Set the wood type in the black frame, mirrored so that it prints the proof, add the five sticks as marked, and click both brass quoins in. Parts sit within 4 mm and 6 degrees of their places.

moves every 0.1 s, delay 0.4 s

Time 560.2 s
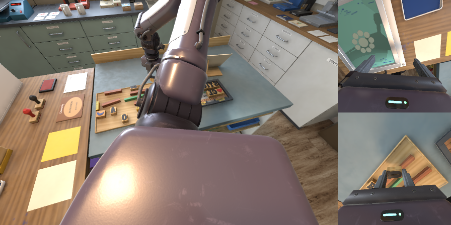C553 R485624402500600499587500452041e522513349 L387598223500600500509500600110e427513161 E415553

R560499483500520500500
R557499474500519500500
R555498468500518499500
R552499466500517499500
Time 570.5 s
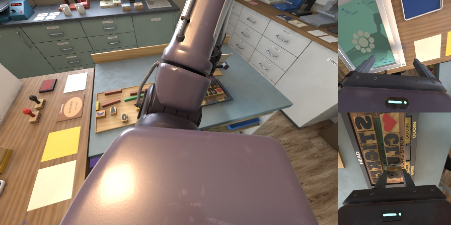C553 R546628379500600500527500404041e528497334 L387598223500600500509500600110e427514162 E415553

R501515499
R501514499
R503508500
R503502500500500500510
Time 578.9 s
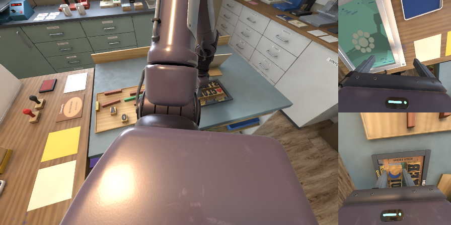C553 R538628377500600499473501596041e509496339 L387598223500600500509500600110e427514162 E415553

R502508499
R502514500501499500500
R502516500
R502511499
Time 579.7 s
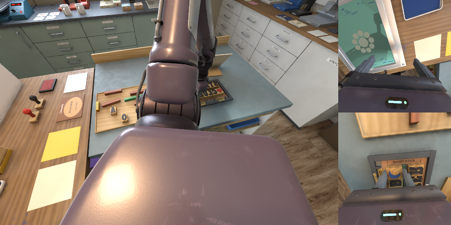C553 R538635377500600500472500596041e511500343 L387598223500600500509500600110e427514162 E415553

hold
hold
R500498499
R501493498
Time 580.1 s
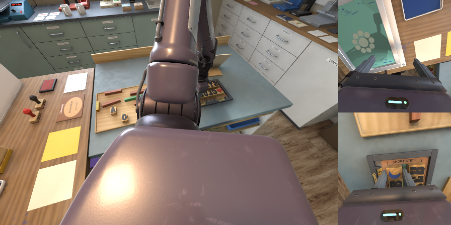C553 R539635377500600500473500596049e511502344 L387598223500600500509500600110e427514162 E415553

R500486500
R496477506
R489473514500500500474
R478482528500499500500
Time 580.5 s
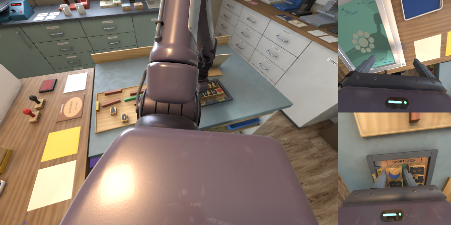C553 R539635377500600500473500596047e511502344 L387598223500600500509500600110e427514162 E415553

R467493540
R458500543500499501500
R454500541
R450499532501499500500
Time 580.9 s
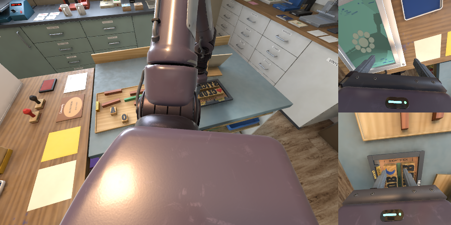C553 R535626382500600500473500596047e509496340 L387598223500600500509500600110e427514162 E415553

R446498522501498500500
R443498507
R442498493500499500500
R445499480500499500500
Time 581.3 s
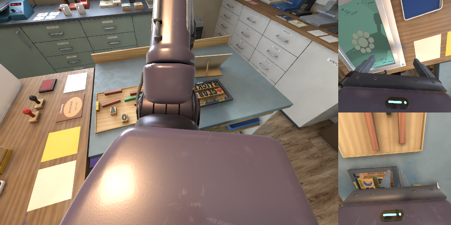C553 R516625400500600500471500596021e505500343 L387598223500600500509500600110e427514162 E415553

R449499469
R451499463500498501500e490491491
R452499462e496494494
R455501463500499500500e505500501
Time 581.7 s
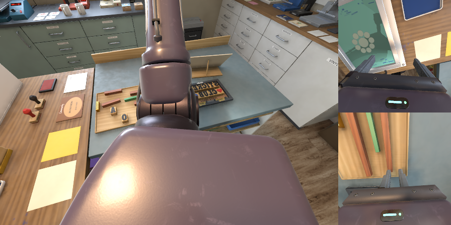C553 R491625402500600500469500595021e498501344 L387598223500600500509500600110e427514161 E415553

R460504467500499500500e510508509
R476507479e508512512
R492509492e504511510
R499506498e501508506
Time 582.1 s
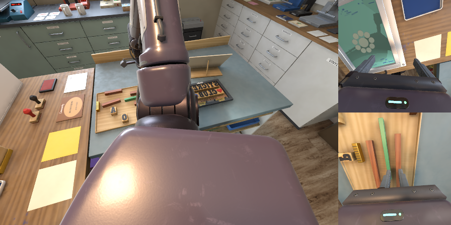C553 R469625387500600500467500595021e494497340 L387598223500600500509500600110e428513162 E415553

hold
hold
hold
R501501498
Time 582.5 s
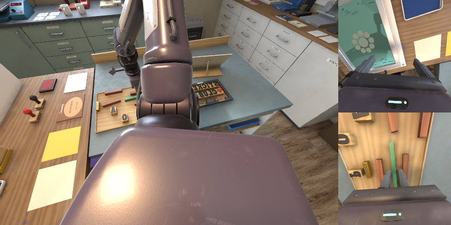C553 R460629380500600500467500594021e498501343 L387598223500600500509500600110e428513162 E415553

R501504499
R501507499
R501509499500499500500
R501509499
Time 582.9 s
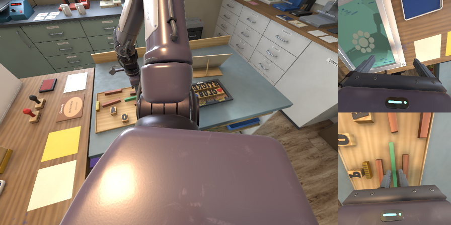C553 R459629380500600500467500594021e498501344 L387598223500600500509500600110e428513162 E415553

R501508499501500500479
hold
hold
hold
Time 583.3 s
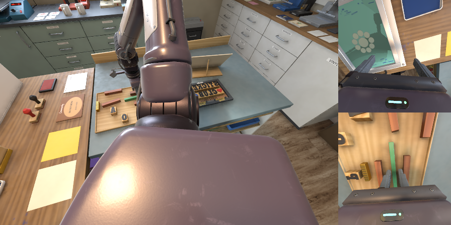C553 R459633379500600500466500594021e497503345 L387598223500600500509500600110e428513162 E415553

R501499499
hold
R501498499
R501493499
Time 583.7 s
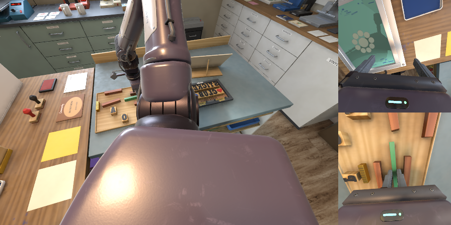C553 R460634379500600500466500594012e497504346 L387598223500600500509500600110e428513162 E415553

R501486499
R502476500
R506470504
R519476518
R532487532500501500500
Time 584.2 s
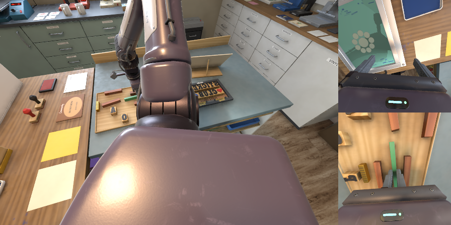C553 R460633379500600500466500594011e497504346 L387598223500600500509500600110e428513162 E415553

R542495537
R547499536500501500500
R551499531500501500500
R554498524500501500500
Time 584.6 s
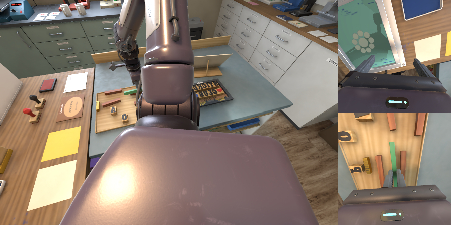C553 R463623383500600501466499594011e500498342 L387598223500600500509500600110e428513162 E415553

R557499515501502500500
R558499507
R559499498500501500500
R559499491500501500500
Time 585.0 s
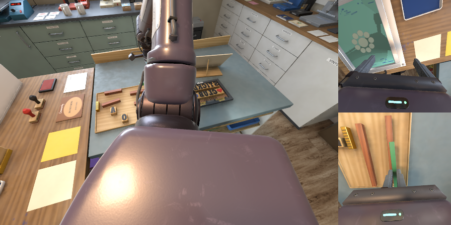C553 R483622399500600500468500595011e505500342 L387598223500600500509500600110e427513161 E415553

R558499485500502500500
R557499480
R557499478500501499500
R555500478500501499500
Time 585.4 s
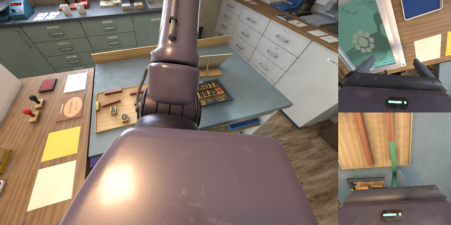C553 R508622403500600500469500595011e512500342 L387598223500600500509500600110e427513161 E415553

R552503480500501500500
R545507483500501500500
R527509490e513507503
R510509496e508506504
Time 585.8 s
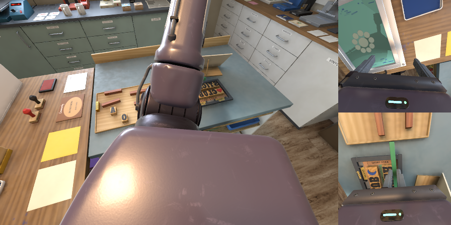C553 R533622395500600500471500596011e518498339 L387598223500600500509500600110e427513162 E415553

R502506498e502504503
Re499502502
hold
hold
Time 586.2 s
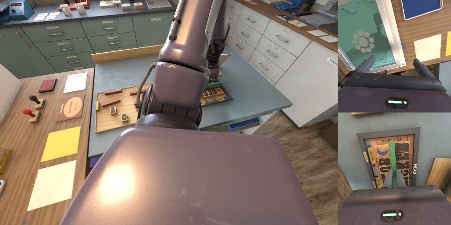C553 R551625389500600500473500596011e524500338 L387598223500600500509500600110e427514162 E415553

R501502499
R501504500
R501506500
R501507499
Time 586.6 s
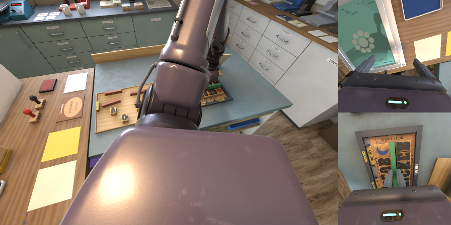C553 R551627388500600500473500596011e525501339 L387599223500600500509500600110e427514162 E415553

R500507499
R501505499500500500510
R501502499500500500506
hold
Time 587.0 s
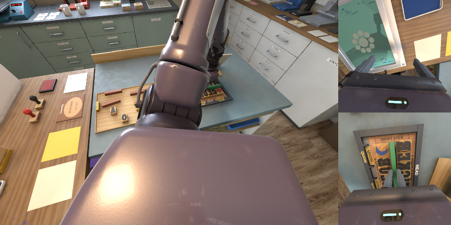C553 R551629388500600500473500596011e525502340 L387599223500600500509500600110e427514162 E415553

hold
hold
hold
hold
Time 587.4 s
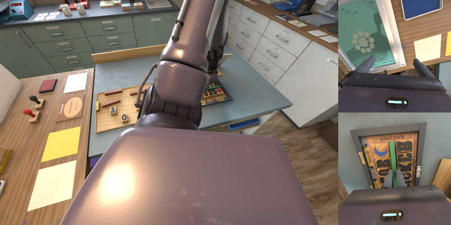C553 R551632388500600500473500596011e526504341 L387599223500600500509500600110e427514162 E415553

R500493500
R497487501500502501540
R480485504500507500540
R461487508500513500540
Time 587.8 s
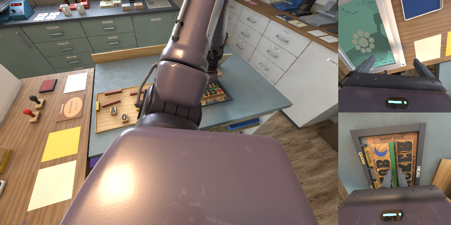C553 R551632388500600500473500596017e526504341 L387599223500600500509500600110e427514162 E415553

R448492512500518500540
R442497513500520500540
R441499511500521500540e495503504
R441499509500521501540
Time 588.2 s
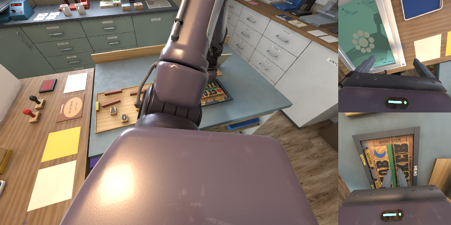C553 R547627390500600500477500597017e524501339 L387598223500600500509500600110e427514162 E415553

R441499507500521501538
R441499505500521500500
R440499502500521500500
R439499500500521500500
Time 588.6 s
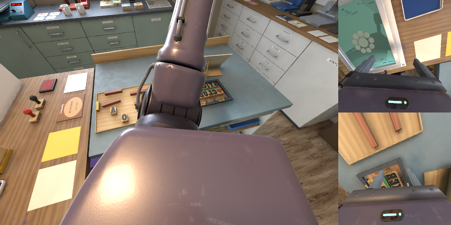C553 R523625395500600500507500600068e521499339 L387599223500600500509500600110e427514162 E415553

R440499499501521500500
R440499496501521500500
R441499493500521501500
R441499491500521501500
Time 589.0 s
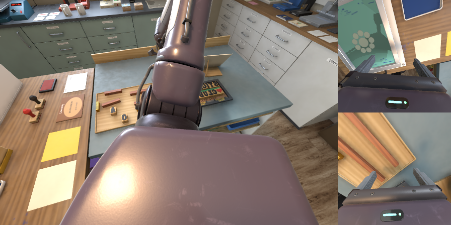C553 R496625398500600500538500593106e517502343 L387598223500600500509500600110e427514162 E415553

R440499489500521500500
R441498487500520500500
R444498487500519500500
R447498488500519501500
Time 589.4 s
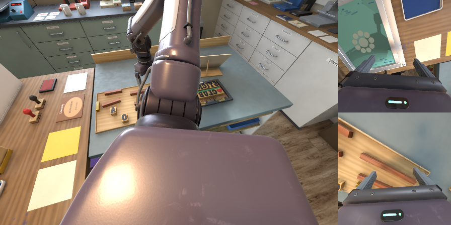C553 R469625397500600500565500576106e511509349 L387598223500600500509500600110e427514162 E415553

R449500489500518501500
R449501488501517501500
R462505489500513501500
R481509493500506501500
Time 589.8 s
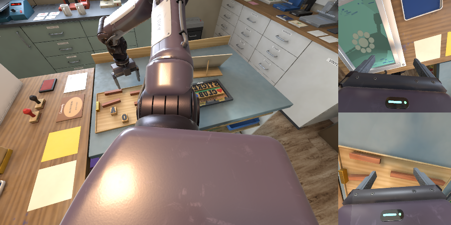C553 R443625392501600500586500552106e500519355 L387598223500600500509500600110e428514161 E415553

R496507497
hold
R502499499
hold
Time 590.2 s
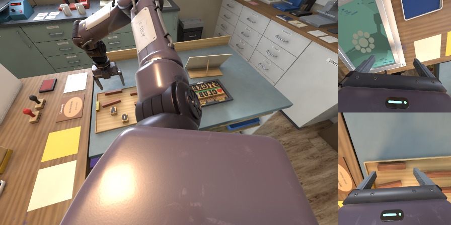C553 R423627388500600500596500528106e484524355 L387599223500600500509500600110e428513161 E415553

R501499499500500500500
hold
hold
R501500499
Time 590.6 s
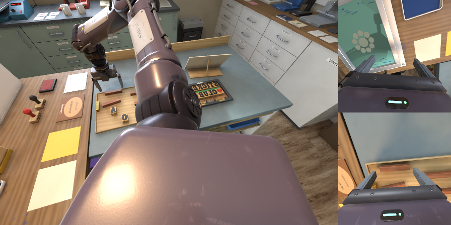C553 R422629388500600500596500527106e482525354 L388598223500600500509500600110e428513161 E415553

R501502499
R501506499
R501509500
R501510500
